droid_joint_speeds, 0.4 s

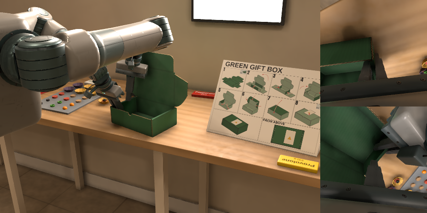R joints 91 -1 -109 62 -73 62 -151, 678 130 89, 0 22 -98, -50 84 19, 0. L joints 92 28 -123 111 48 -62 101, 635 135 24, 46 0 -89, 0 100 0, 9. Torso joints 779. Base. Camera -348 -951 633, 70 61 -37, 65 -76 -3

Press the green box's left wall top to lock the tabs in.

[0.10, 0.06, 0.04, 0.13, 0.01, 0.05, 0.07, 1.00, 0.00, 0.02, 0.00, 0.05, -0.04, -0.03, 0.04, 0.76, 0.002, 0.001, 0.000, 0.001]
